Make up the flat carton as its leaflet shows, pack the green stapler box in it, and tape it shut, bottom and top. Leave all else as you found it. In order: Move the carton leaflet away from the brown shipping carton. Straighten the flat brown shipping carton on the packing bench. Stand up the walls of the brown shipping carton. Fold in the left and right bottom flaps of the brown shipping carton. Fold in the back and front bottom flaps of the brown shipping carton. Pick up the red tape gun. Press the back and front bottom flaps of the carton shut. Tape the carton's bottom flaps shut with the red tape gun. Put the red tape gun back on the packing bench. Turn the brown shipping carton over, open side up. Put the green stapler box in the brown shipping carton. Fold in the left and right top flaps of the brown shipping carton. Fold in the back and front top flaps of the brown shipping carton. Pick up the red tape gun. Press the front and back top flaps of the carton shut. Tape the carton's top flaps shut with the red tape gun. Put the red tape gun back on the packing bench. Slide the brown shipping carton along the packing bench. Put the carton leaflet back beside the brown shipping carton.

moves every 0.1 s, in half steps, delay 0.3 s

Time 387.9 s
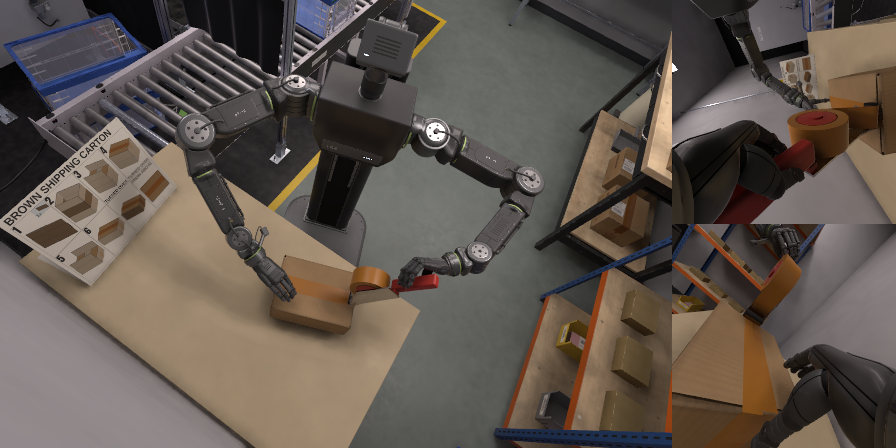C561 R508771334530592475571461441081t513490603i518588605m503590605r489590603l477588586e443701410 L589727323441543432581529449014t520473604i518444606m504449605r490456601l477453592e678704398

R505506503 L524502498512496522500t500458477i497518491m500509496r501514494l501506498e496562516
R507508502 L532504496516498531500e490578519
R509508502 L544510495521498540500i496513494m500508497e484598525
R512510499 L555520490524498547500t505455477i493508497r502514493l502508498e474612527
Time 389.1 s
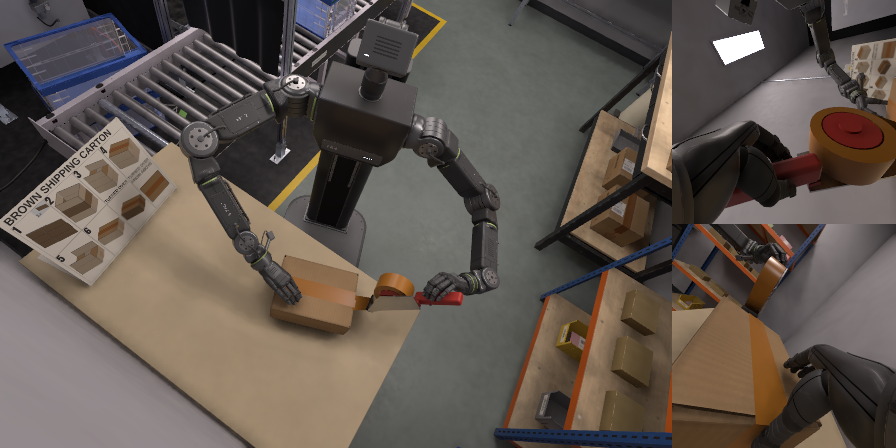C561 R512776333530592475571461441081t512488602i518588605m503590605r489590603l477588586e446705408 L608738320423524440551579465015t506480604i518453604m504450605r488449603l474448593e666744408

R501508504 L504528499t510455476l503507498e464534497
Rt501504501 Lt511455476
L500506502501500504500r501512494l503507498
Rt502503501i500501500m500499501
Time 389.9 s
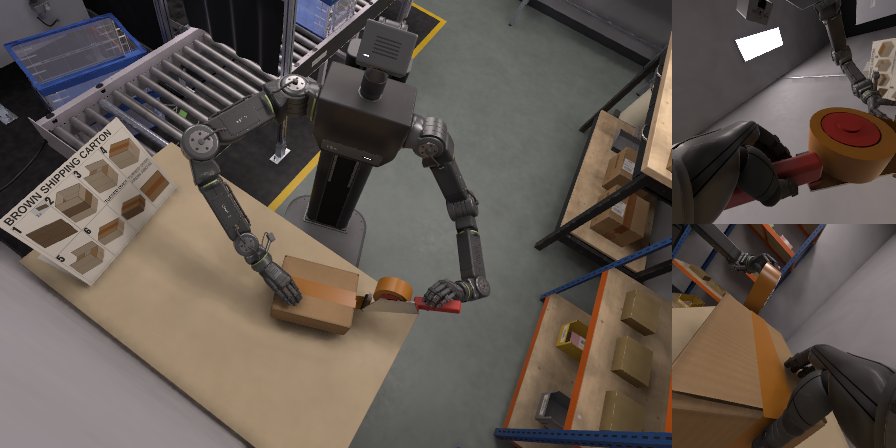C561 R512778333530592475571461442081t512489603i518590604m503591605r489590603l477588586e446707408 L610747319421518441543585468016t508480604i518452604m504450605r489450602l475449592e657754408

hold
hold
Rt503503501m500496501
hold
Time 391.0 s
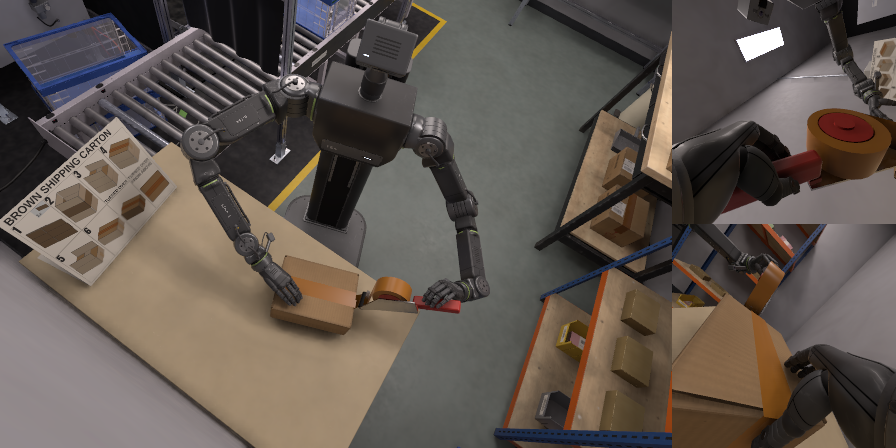C561 R512777333530592475571461442081t513490603i518590604m503591605r489590603l477588586e446707408 L610747319421517441542585469016t510479604i518451605m504450605r489451602l476451592e657754408

Rt502504500i500499500m501494501
hold
Ri500497501
Ri500496501m500493501
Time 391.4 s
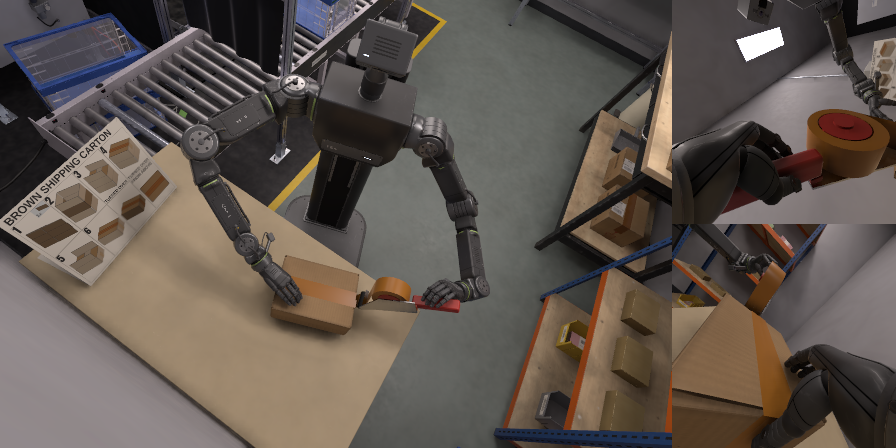C561 R512778333530592475571461442081t513490603i518590604m503591605r489590603l477588586e446707408 L610747319421517441542585469016t513478604i518450605m504450605r491451601l478451591e657754408

Ri500494502
Ri499493502m500492501
Ri499492502
Ri499492502 Lr500510494l500502500
Ri500491502
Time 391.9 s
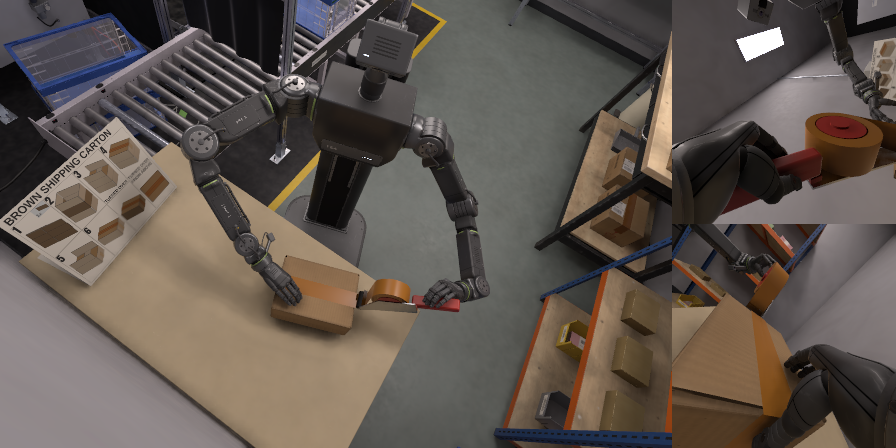C561 R512777333530592475571461442081t513490602i517587604m504590605r489590603l477588586e446707408 L610747319421517441542585469015t514478604i515449605m504450605r491451601l478452591e657754408

Ri500490502m500493501
Ri500489503 Lt506457475r501509495l501503499
hold
Rt503503501
Rm500494501
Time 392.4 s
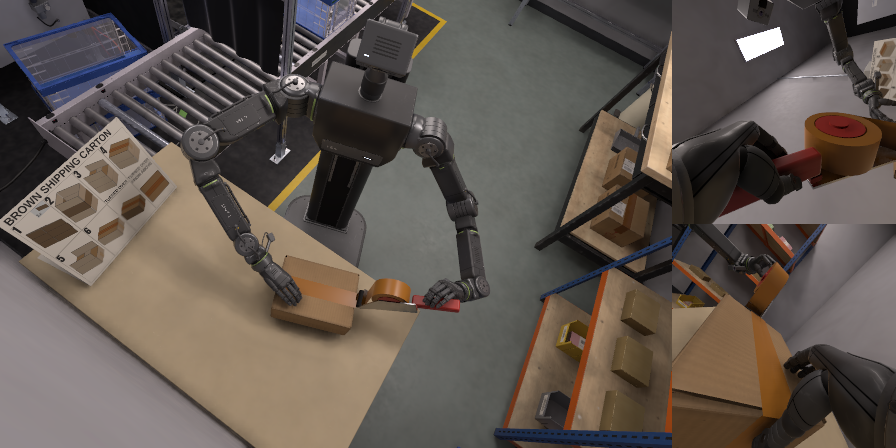C561 R512777333530592475571460442081t513490602i517586605m503589605r489590603l477588586e446707408 L610747319421517441542585469015t514478604i515449605m504450605r489452600l477452592e657754408

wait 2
Rt503504501m500496501
hold
Lt505457476i501521490l500502499
Rm500496501
Rm500497501
Li497519491
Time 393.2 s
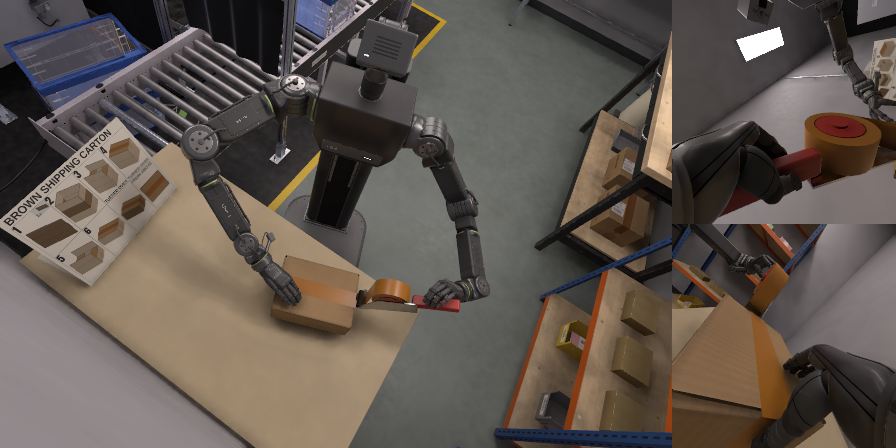C561 R512777333531592474571460442081t513490602i517585605m503588605r489590603l477588586e446707408 L610747319421517441542585469015t514478604i515449605m504450605r489452600l477452591e657754408

hold
hold
Rm500498501
Ri500491502
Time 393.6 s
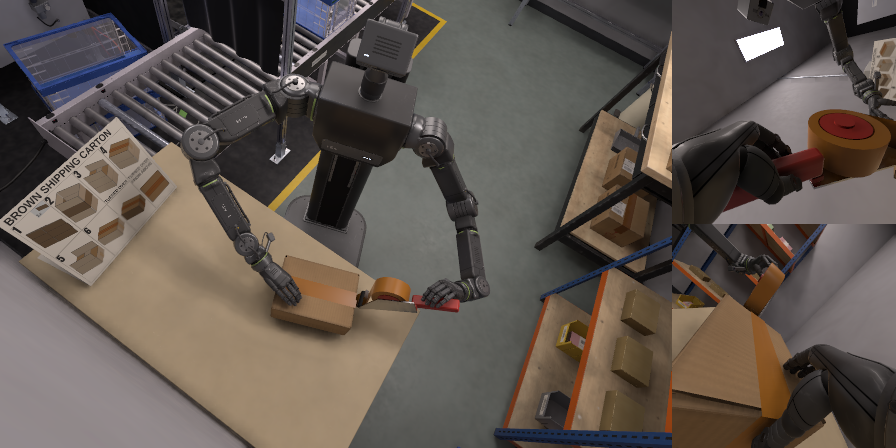C561 R512777333531592474571460442081t513490602i517585605m503588606r489590603l477588586e446707408 L610747319421517441542585469016t514478604i520450605m504450605r490451601l477451592e657754408

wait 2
Rm499498500
hold
Ri500492502m499499500
hold
Rm500499500
Rt502503501
Ri500492501
Rm500499500
Ri500493501
hold
Ri500492502
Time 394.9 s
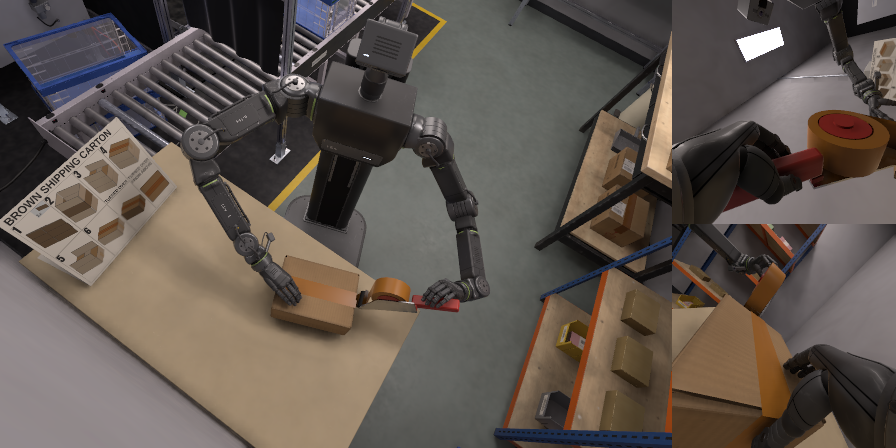C561 R512777333530592475571460442081t513489602i518586605m503589605r489590603l477588586e446707408 L610747319421517441542585469016t514478604i520450605m504450605r490451601l477451592e657754408

Ri500491502 Lt504457475i497520490r501510494l501504499
R500504502i500490502m500500501
hold
hold
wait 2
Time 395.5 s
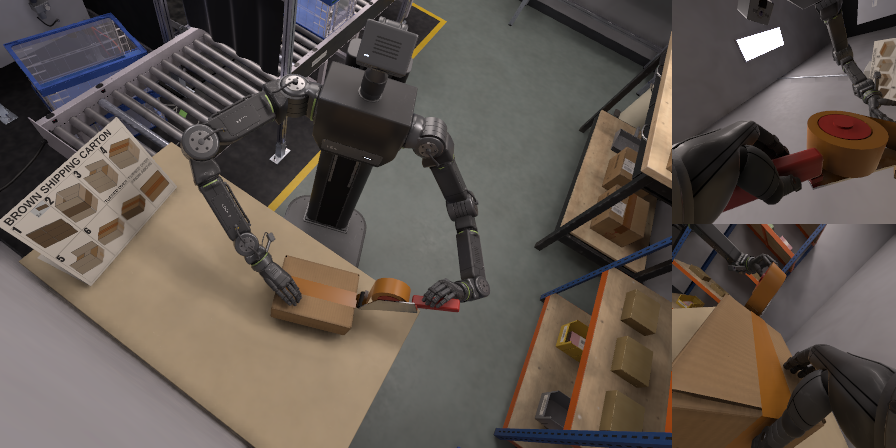C561 R512777333530592475571461442081t513490603i518586605m503589605r489590603l477588586e446707408 L610747319421517441542585469016t513478604i516450605m504450605r489451600l477451592e657754408

hold
Rm500499499
hold
Ri499490502
hold
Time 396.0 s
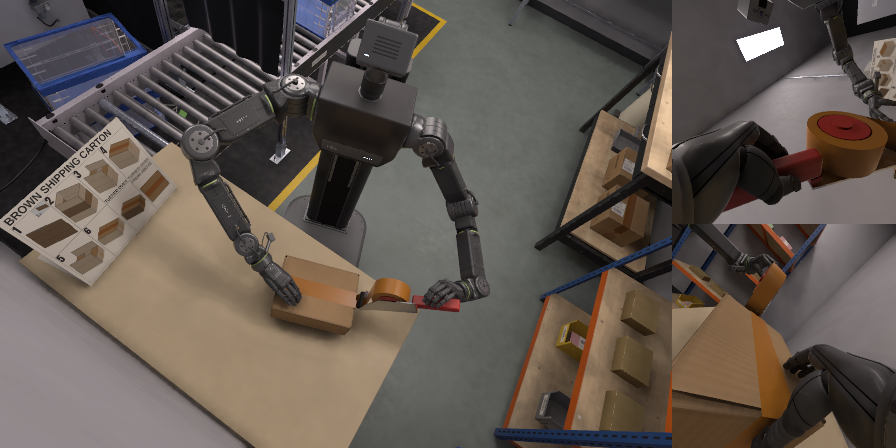C561 R512777333530592475571461442081t513490603i518585605m503589605r489590603l477588586e446707408 L610747319421517441542585469016t513478604i516450605m504450605r489451600l477451592e657754408

Lt505457476i500519491r501509495l500503499
hold
Rm500500501
hold
Ri500490502 Lt507454475i492514493m501506498
hold
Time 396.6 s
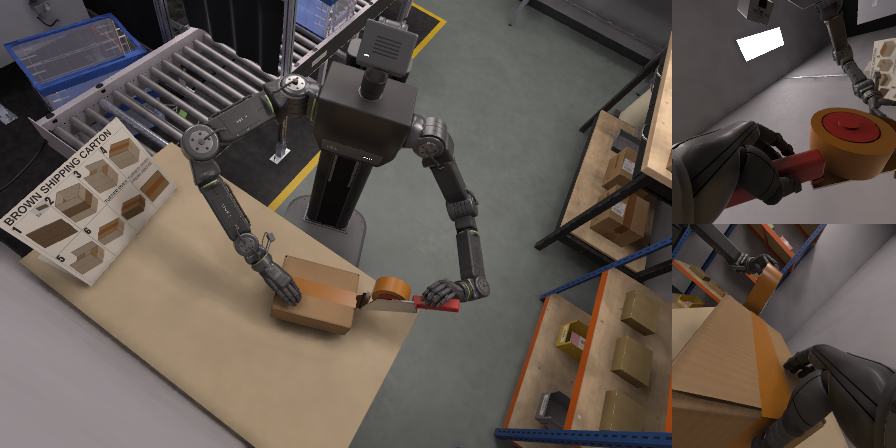C561 R512777333530592475571461442081t513490603i517585605m503589605r489590603l477588586e446707408 L610747319421517441542585469015t512480605i524453604m504450605r489450600l478449592e657754408

hold
hold
hold
hold
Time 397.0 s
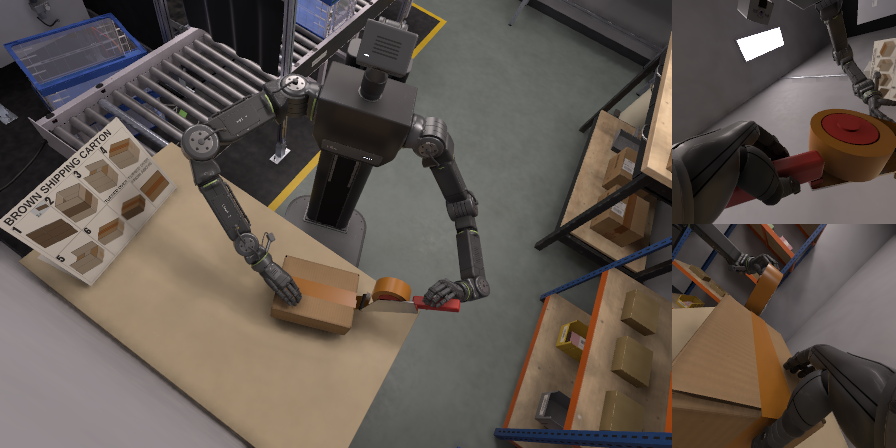C561 R512777333530592475571461442081t513490603i518585605m503590605r489590603l477588586e446707408 L610747319421517441542585469016t511479604i515451604m505450606r489450600l477449592e657754408

hold
hold
hold
hold
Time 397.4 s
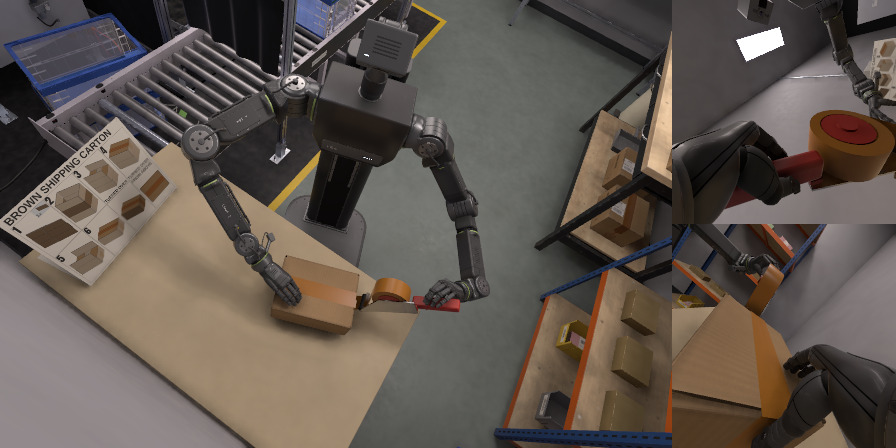C561 R512777333530592475571461442081t513490603i518585605m503590605r489590603l477588586e446707408 L610747319421517441542585469016t511479604i514451604m505450606r489450600l477449592e657754408

Rt502504500 Lt509455475i502516494r502509496l500505499
hold
hold
Li501518492m499507496l500505499
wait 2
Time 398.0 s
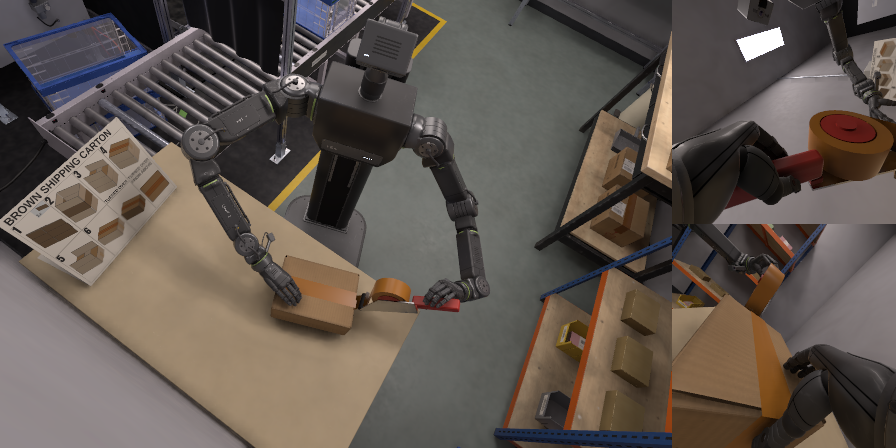C561 R512777333530592475571460442081t513490602i518585605m503590605r489590603l477588586e446707408 L610747319421517441542585469016t513478604i515449605m505449606r490450600l477450592e657754408

Li504520491m501508496r500508496l500503499
hold
Rm500500499 Lt505458476
hold
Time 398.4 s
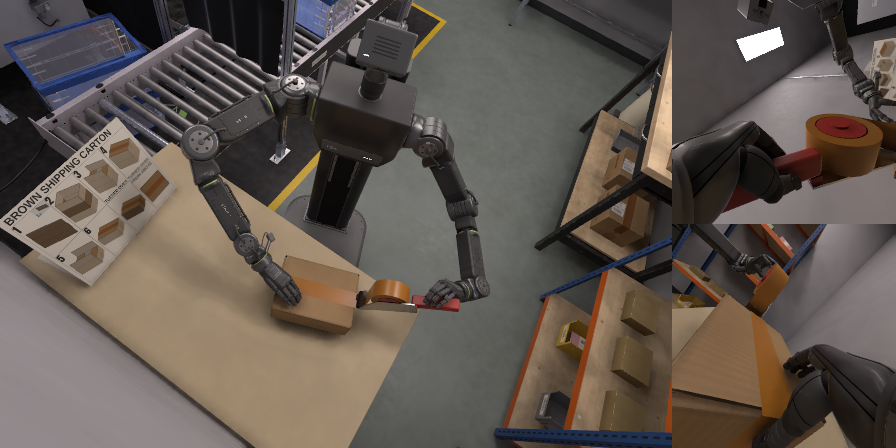C561 R512777333531592475571460442081t513490602i518586605m503590605r489590603l477588586e446707408 L610747319421517441542585469015t514477604i513449605m503449606r490451600l476452592e657754408

hold
Rm500499500
Lt504458475m500508496
Rt503503501m500500501
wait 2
Lt503458476i503521490r501507497
Rm500499500
hold
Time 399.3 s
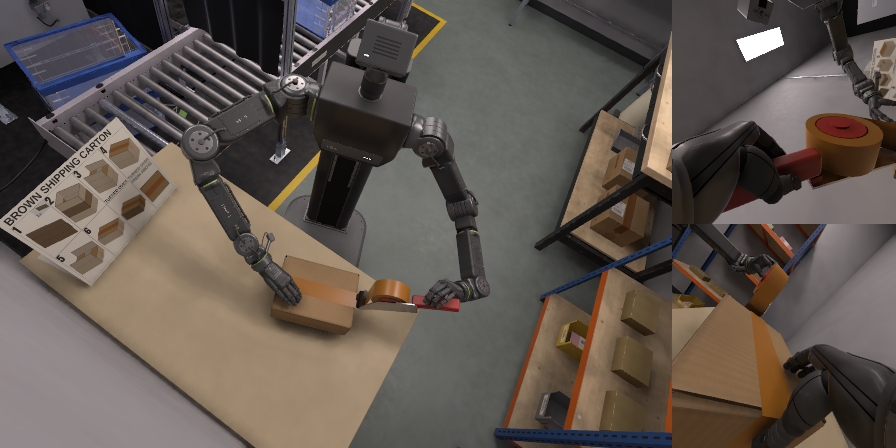C561 R512777333530592475571460442081t513490602i518585605m503590605r489590603l477588586e446707408 L610747319421517441542585469015t514477604i513449605m504449606r489451600l476451592e657754408

Li499519491l501505499
Li498517492
hold
hold
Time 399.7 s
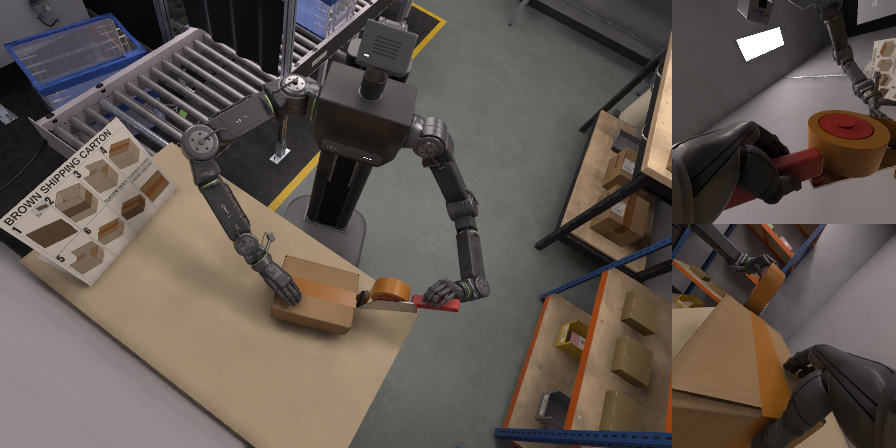C561 R512777333530592475571460442081t513490602i518586605m503590605r489590603l477588586e446707408 L610747319421517441542585469016t513478604i519450605m504449605r490450600l477450592e657754408

Li501519492
hold
hold
Rt502503500 Li497516493
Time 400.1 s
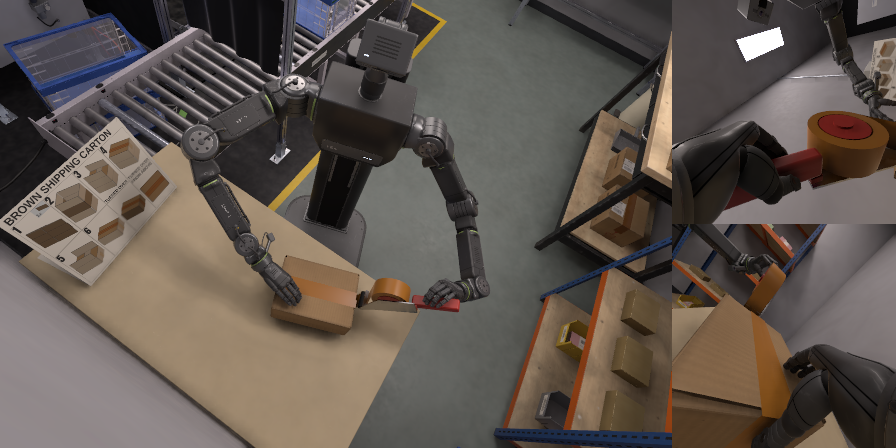C561 R512777333530592475571460442081t513490602i518586605m503590605r489590603l477588586e446707408 L610747319421517441542585469016t513478604i515449605m504449605r490450600l476450592e657754408

hold
hold
Rt502503501
hold
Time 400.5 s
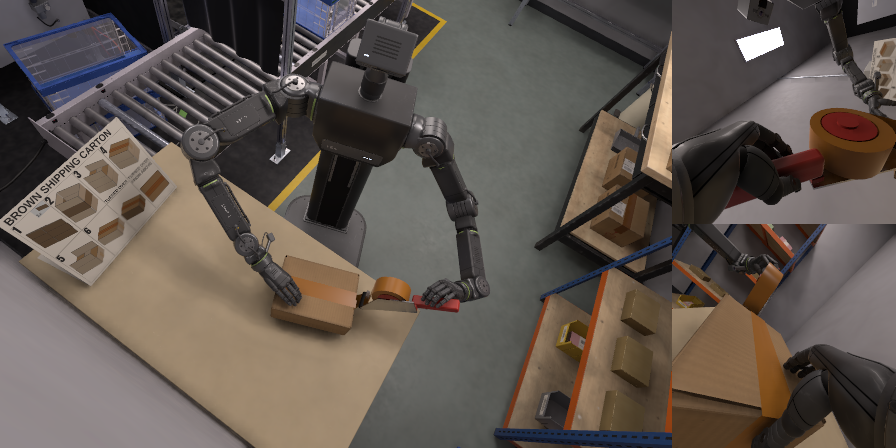C561 R512777333530592475571460442081t513490602i518586605m503590605r489590603l477588586e446707408 L610747319421517441542585469016t513478604i521450605m504449605r490449600l477449592e657754408

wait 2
Lt505456475i496516493m500507497l502506498
Ri499490502
hold
Li499518492
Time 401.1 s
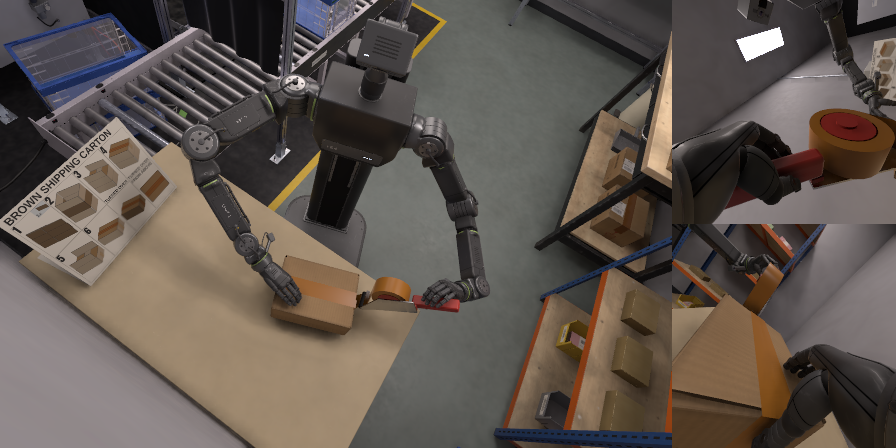C561 R512777333530592475571460442081t513490602i518585605m503590605r489590603l477588586e446707408 L610747319421517441542585469016t512478604i520450605m504449605r490449600l477449592e657754408

hold
hold
hold
Ri500490502
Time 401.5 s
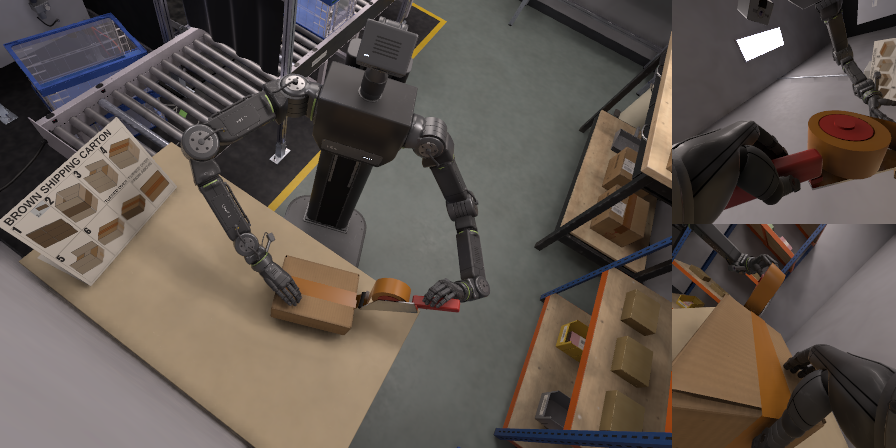C561 R512777333530592475571461442081t513490602i517585605m503590605r489590603l477588586e446707408 L610747319421517441542585469016t512478604i514450605m504449605r489450600l477450592e657754408

Li503519492m500508497l501506498
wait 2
L499496504502498501500t506457475i499517492
L497496505504494501500e495510512
Rm500499500 L494494508506488500500e490518525
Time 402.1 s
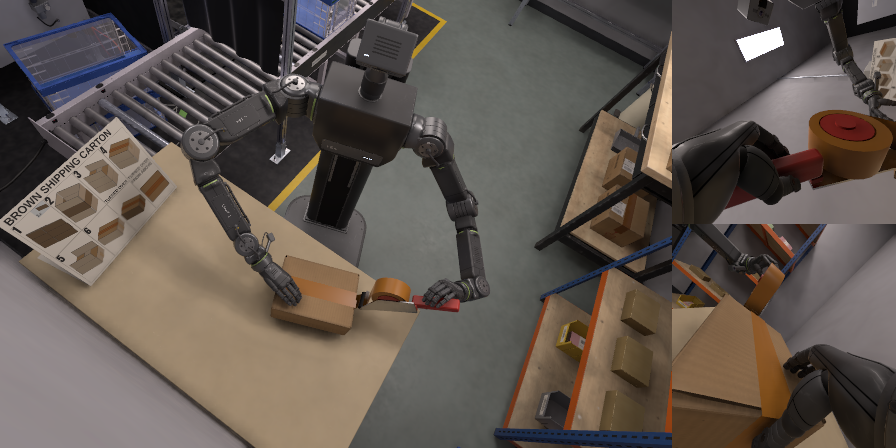C561 R512777333530592475571461442081t513490602i518585605m503590605r489590603l477588586e446707408 L610747319421517441542585469016t512478604i519450605m504449606r490450600l477450592e657754408

L490494509509482502500e484526533
Rm500499501 L486492510511482501500e482526535
L482492511508484500500e481524532
L478490510506490500500e483520521
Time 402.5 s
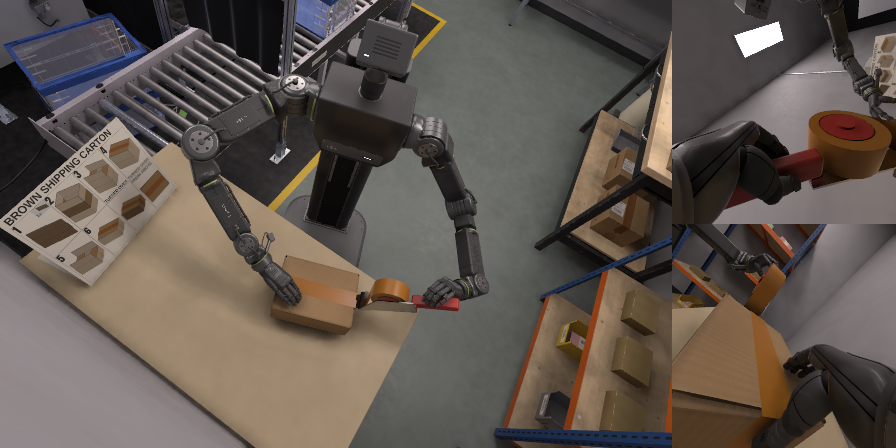C561 R512777333530592475571461442081t513490602i518585605m503590605r489590603l477588586e446707408 L609746319424520438544586473016t513478604i517450605m504449606r490450600l477450592e657756412

Rt503503500 L475486508502494501500e481518513
L473482509e481516505
Rm500498500 L473478509e482514503
L473478509e485510500
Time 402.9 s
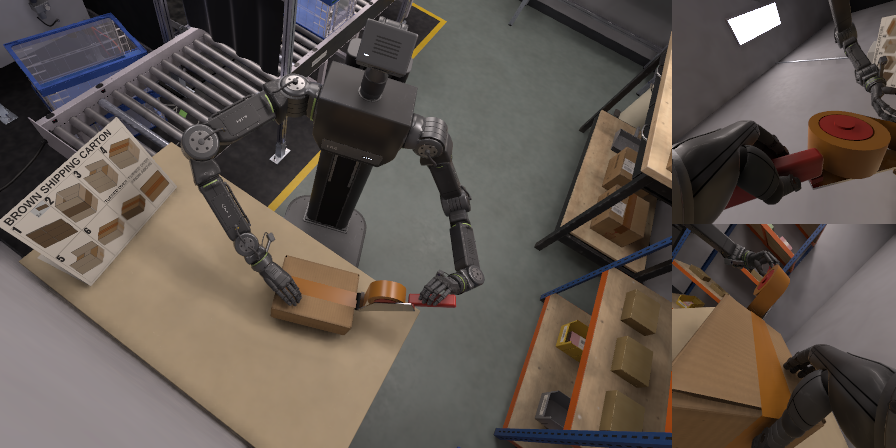C561 R512777333530592475571460442081t513490602i518585605m503590606r489590603l477588586e446707408 L606746320429523433547586480016t513478604i517450605m503449606r490450600l477450592e654759416

L475478506i500516493e489508499
L479482505i500514494r501508497e491506498
L484486504i499512495e493504498
L489490505t509454475i497510496e493504498
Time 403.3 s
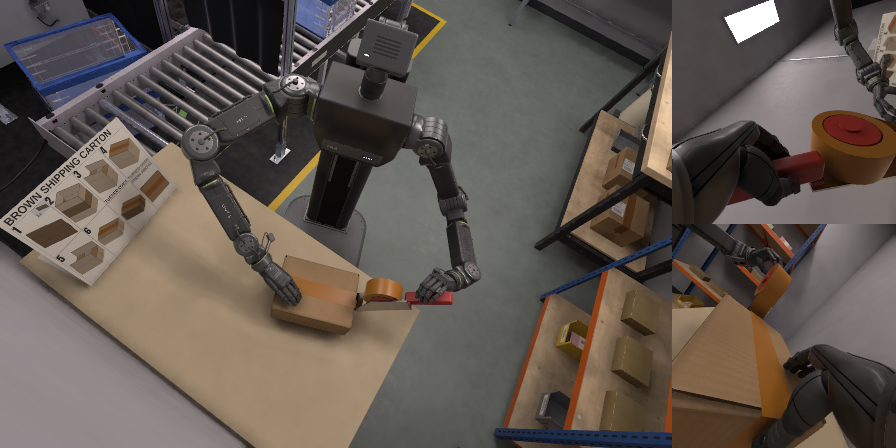C561 R512777333531592475571460442081t513490602i518585605m503590605r489590603l477588586e446707408 L603743321430524433548586480016t510480604i518452604m504450605r490449600l477448592e653761416

Lt510454475m500506497e494504500
hold
Rt503504501m500499500 Lt511454475
hold
